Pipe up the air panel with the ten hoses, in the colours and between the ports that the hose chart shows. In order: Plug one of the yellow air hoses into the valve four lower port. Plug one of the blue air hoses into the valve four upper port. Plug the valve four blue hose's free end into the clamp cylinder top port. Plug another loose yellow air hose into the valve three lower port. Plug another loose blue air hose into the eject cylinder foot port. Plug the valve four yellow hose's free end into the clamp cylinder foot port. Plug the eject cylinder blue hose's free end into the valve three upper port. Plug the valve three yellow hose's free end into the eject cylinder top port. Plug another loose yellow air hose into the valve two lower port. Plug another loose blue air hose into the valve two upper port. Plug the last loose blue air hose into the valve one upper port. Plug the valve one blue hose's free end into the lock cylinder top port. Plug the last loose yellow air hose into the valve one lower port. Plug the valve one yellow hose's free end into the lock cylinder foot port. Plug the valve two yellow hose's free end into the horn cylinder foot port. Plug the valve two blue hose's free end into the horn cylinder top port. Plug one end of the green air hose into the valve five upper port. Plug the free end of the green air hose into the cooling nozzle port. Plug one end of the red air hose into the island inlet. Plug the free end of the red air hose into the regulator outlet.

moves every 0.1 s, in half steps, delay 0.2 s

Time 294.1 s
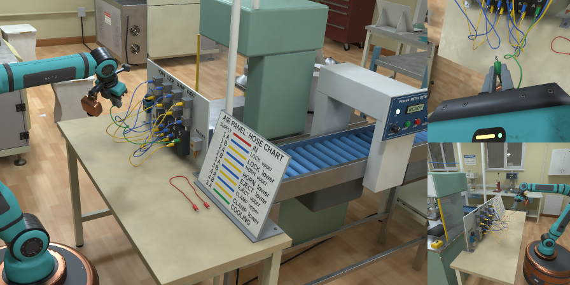C526 R412676671512586549584517448012

R612590440504542501500
R619594461502540501500
R624596487501538498500
R626594509499534498500
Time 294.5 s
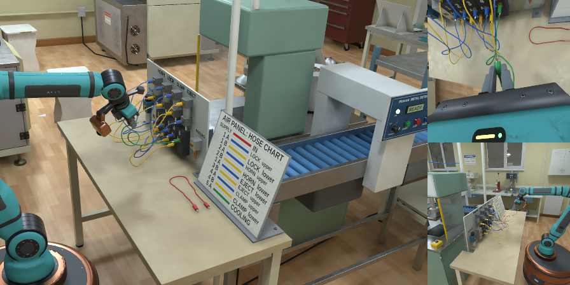C526 R430691659523585547568521429012

R628586532499528498500
R626576548497524497500
R617560558497516497500
R604546558499512496500
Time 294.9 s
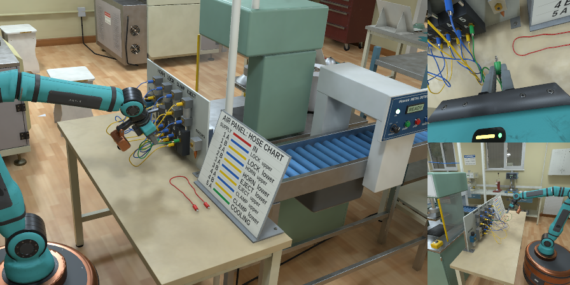C526 R452706663532585542554520418012

R583530551
R563520541501504496500
R537510525
hold
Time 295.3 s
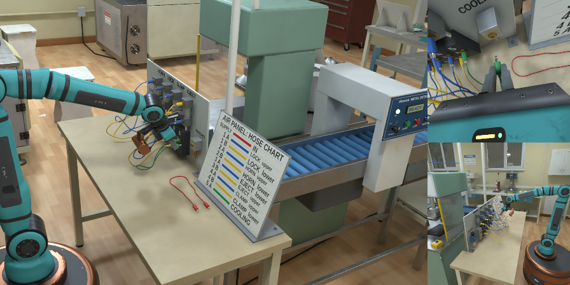C526 R468713671536585539549518415012

hold
hold
hold
hold
